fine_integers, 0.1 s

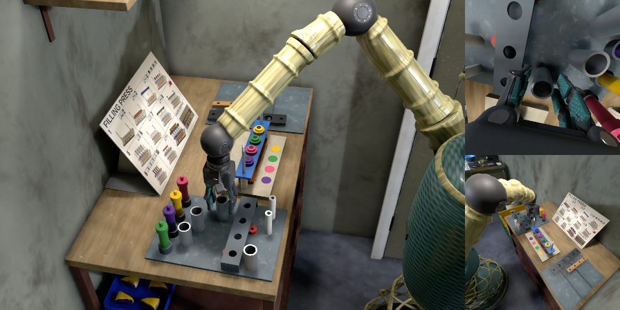R 721 30 68, -1 0 -100, 100 0 -1, 50. Camera 405 997 1140, 21 -72 -66, -97 -25 -3
72114,3044,6842,-22154,-22134,59,4953

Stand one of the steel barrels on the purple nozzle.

72129,3028,6820,-22153,-22134,-77,2848
